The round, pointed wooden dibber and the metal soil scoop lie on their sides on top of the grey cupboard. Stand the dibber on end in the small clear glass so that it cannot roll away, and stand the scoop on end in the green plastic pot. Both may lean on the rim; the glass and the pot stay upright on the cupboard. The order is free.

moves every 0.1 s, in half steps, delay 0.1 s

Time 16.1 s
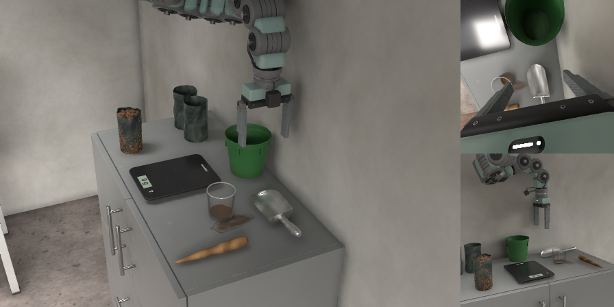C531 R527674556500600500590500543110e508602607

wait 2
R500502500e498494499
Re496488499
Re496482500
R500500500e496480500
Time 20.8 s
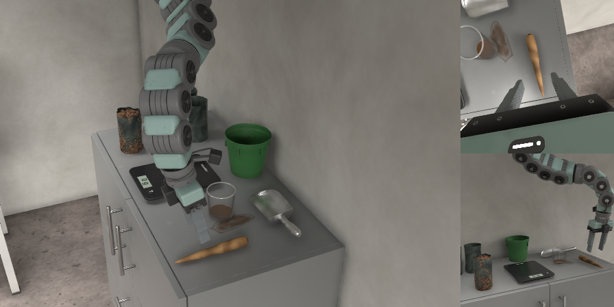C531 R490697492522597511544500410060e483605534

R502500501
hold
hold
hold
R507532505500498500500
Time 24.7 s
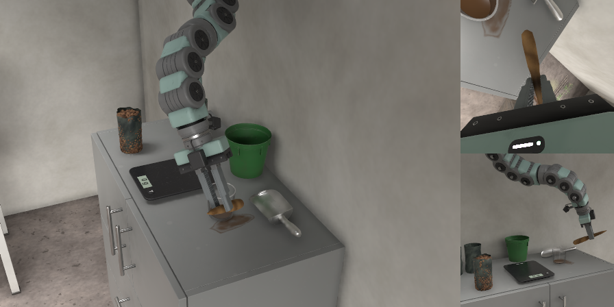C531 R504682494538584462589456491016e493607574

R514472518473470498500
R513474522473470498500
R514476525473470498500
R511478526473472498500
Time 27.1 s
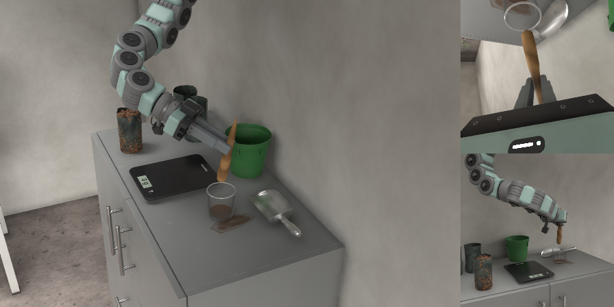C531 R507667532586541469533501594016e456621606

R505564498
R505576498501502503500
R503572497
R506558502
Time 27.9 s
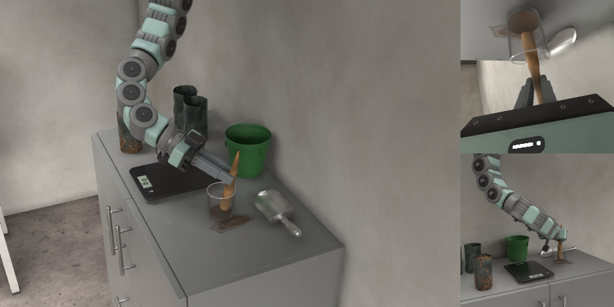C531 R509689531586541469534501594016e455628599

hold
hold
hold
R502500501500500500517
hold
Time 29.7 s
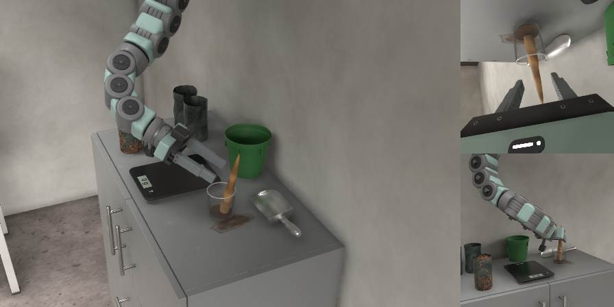C531 R497684536585542469534501594060e449625604

hold
hold
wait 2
R499500497
hold
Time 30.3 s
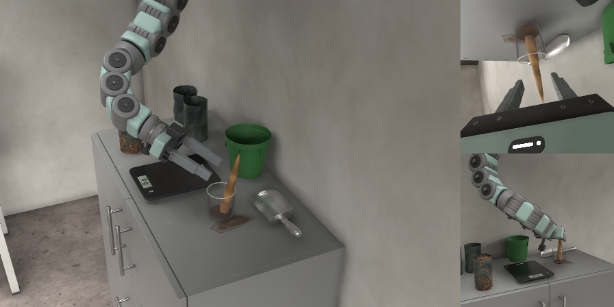C531 R497684536585541469534501594060e449625604

hold
hold
R525468490
R555440480502500501500e548482508
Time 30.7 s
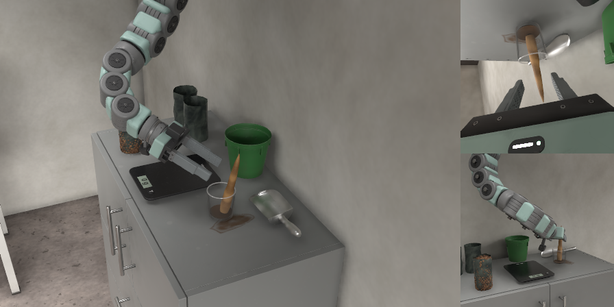C531 R498682535585542469534501594060e450625604

R574436475510506508500
R574450470515512517500
R563466475516516519500
R547480479517518517500
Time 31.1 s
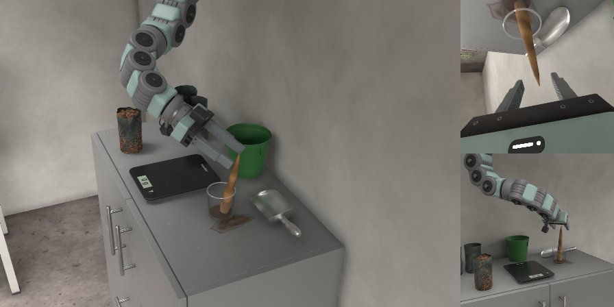C531 R514670529577555467542496591060e465618606

R532490483517518517500e564470501
R527496485515516517500e555470496
R525500490516514515500e539470498
R525500490513514516500
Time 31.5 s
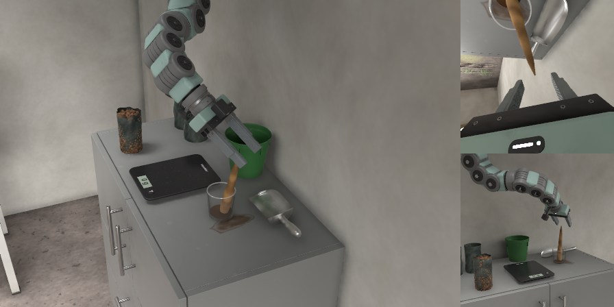C531 R520670526565568467552491585060e476612605

R525500486513516516500
R527502487515516517500e543468484
R530506488518516520500
R534510490521518523500
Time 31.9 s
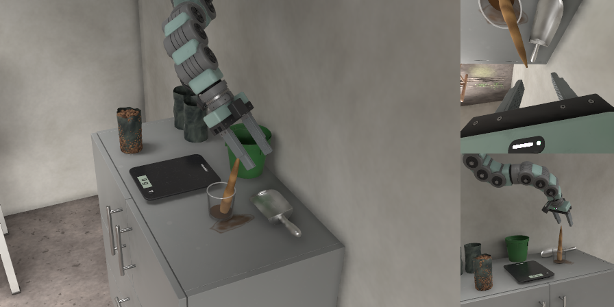C531 R525670523554578469562489578060e484606601

R533514487522520526500
R533516487522520526500
R530520490522520526500
R527524491522520526500
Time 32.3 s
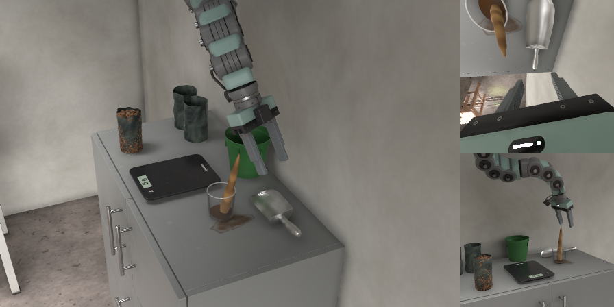C531 R533674521534591477574489566060e499600593

R524528492524520526500
R521530491522520526500
R521540495523520524500
R522550500525520525500
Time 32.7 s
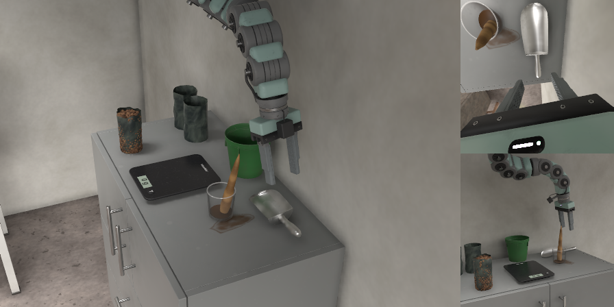C531 R538681520513599489585495553060e511599580

R514564503522518521500
R509576505516512515500
R505566508510508506500
R502532505
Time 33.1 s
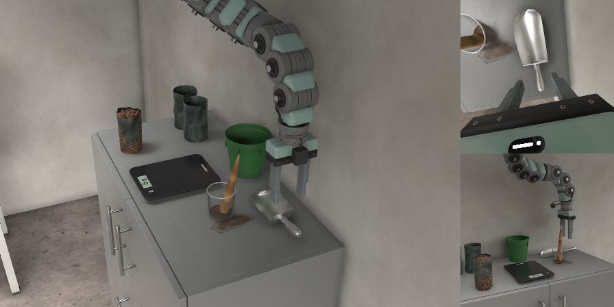C531 R541696520499600500590501544060e514604565

hold
hold
hold
R499502502500500500500
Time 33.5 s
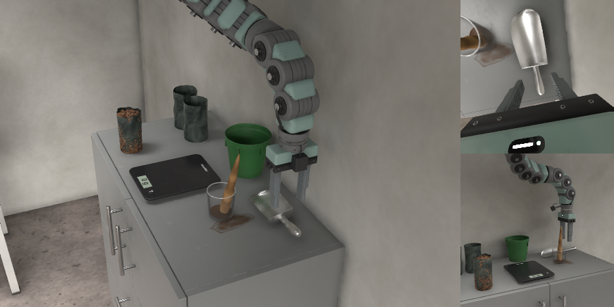C531 R541696521500600500590500543060e514604565

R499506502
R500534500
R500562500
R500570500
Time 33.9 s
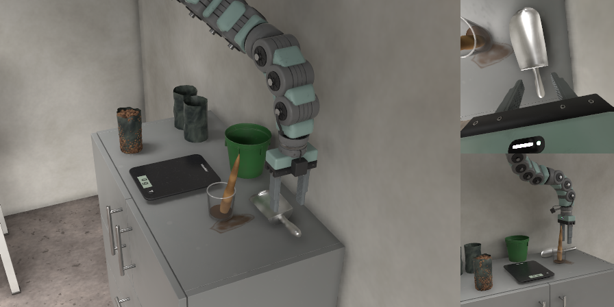C531 R541703521499600500590500543060e513607562

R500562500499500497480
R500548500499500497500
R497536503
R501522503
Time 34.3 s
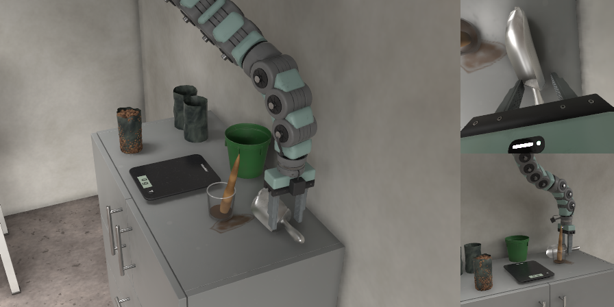C531 R540714521499600500590501543052e510611556

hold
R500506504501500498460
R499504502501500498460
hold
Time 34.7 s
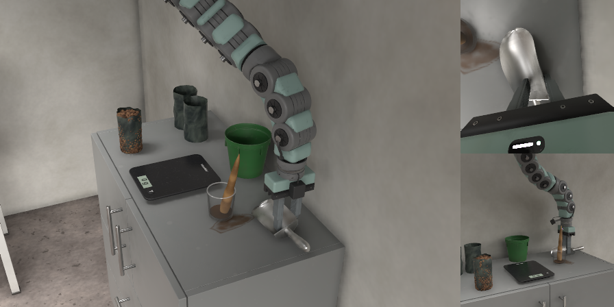C531 R541714520500600500590500543027e510611556

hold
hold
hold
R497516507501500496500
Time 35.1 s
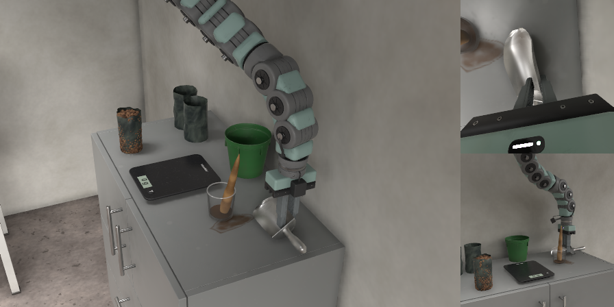C531 R541713520498600499590502544017e511610556

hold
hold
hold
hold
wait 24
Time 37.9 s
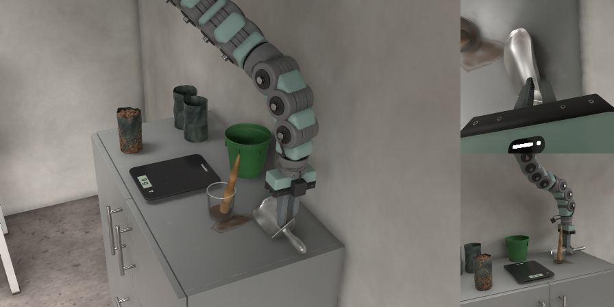C531 R541713520498600500590502544016e511610556

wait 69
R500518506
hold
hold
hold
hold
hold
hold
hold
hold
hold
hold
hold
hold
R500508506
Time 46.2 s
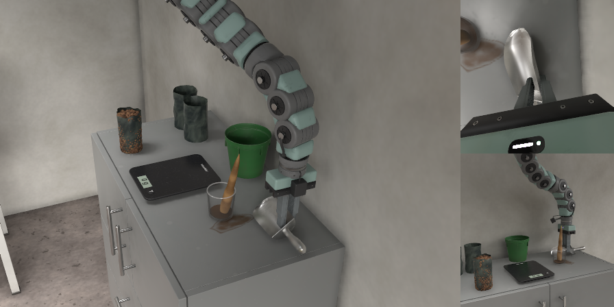C531 R541713520498600499590502544016e511610556

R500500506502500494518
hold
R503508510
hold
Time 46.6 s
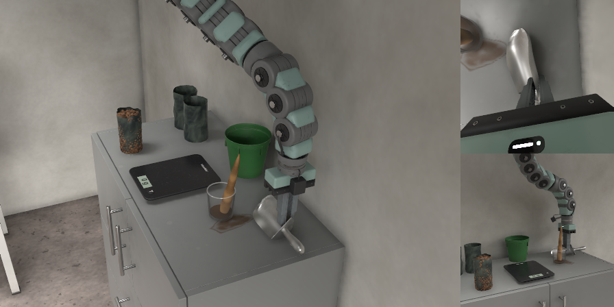C531 R541713522499600501590501544024e511610557

hold
hold
R501494498500502500507
R501466498
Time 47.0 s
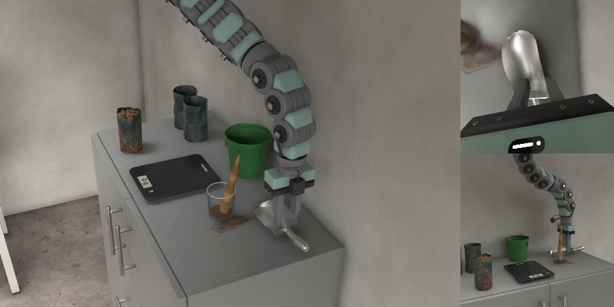C531 R541712521500600501590500543041e510610558

R501438496498500499511
R502432488500498500500
R509444471499496502510
R518460447
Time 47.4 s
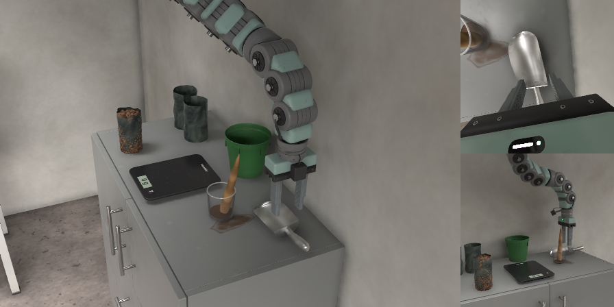C531 R542699518501600500589500545060e513605562

R520480437
R511492455502500501500
hold
hold
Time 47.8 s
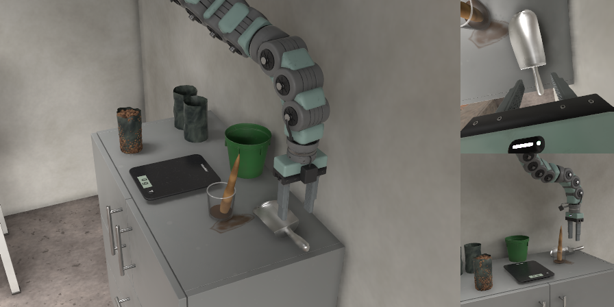C531 R544696509500600500589500545059e514603551

hold
hold
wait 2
R501500503
hold
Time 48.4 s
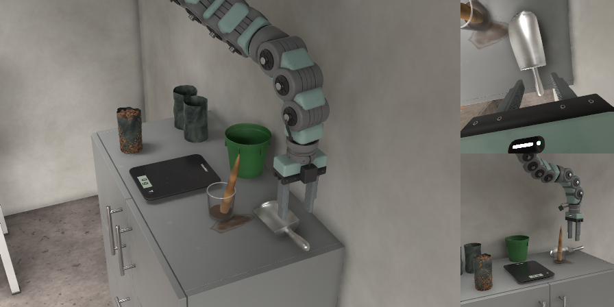C531 R544696510500600500589500545059e514603551

hold
hold
R499534497500496500500
R498566495500494500500
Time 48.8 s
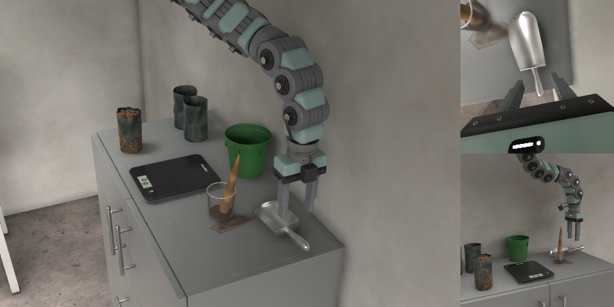C531 R545699510500600500589500546059e514604550

R493572495
R497562497499498497481e483508449
R499550502e487500450
R498536499501500498460e492496454
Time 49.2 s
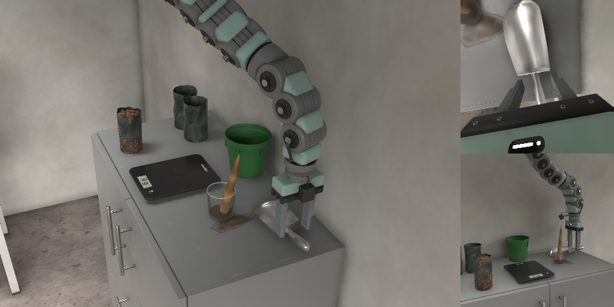C531 R544712509499600500588501548059e511605538

R498520499501502498460e497500473
R499506497501502498460
R499502502501500498460
R498500499500500500460
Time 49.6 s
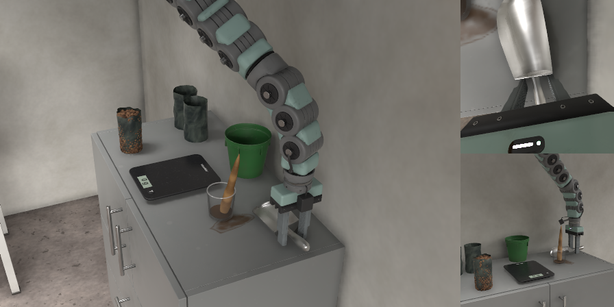C531 R544715509500600500588500547032e510605535

R500500500
hold
hold
hold
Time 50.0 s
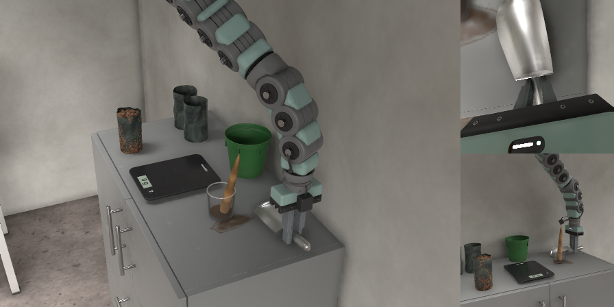C531 R544715509500600500588500547016e511605535

hold
R500484504498498499500
R502464505497498497500e498504561
R502456507497500497500
R501452503496500499500
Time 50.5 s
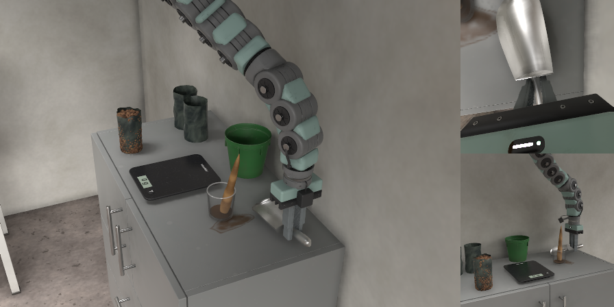C531 R544710510502600499588499548016e511606545

R503448508493498497500
R501444513488498493500
R500442517486498492500
R500438522484496492500
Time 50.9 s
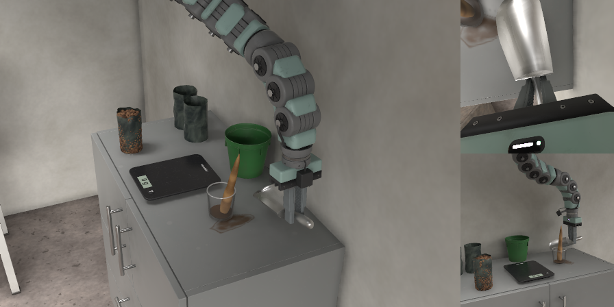C531 R544699512507600494587497549016e514603563

R503428527479496488500
R502422535474496484500
R497422542470494482500e490446625
R494426545470494482500e475450621
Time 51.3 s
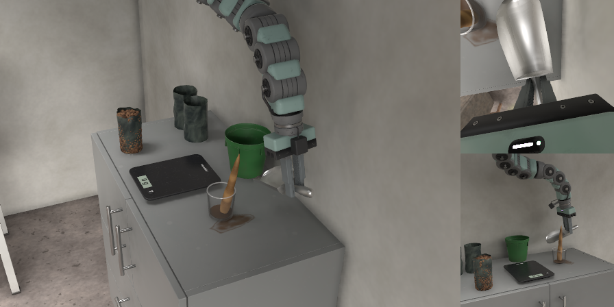C531 R544681519521595476584494553016e514594587

R491438546474496484500e453474611
R492444544475496486500e435496601
R494448545473496485500e422506596
R493450547474496484500e410506590
